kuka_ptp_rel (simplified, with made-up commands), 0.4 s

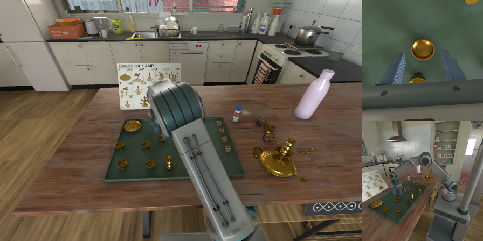R joints -38 40 -19 84 15 58 62, 586 251 963, 0 0 -100, -72 -69 0, 56. Torso joints 521. Base. Camera 8 150 1541, 76 0 -65, -1 -100 0

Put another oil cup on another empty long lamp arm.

PTP_REL {A1 0.37, A2 1.59, A3 0.58, A4 1.54, A5 0.59, A6 -3.12, A7 -0.60}
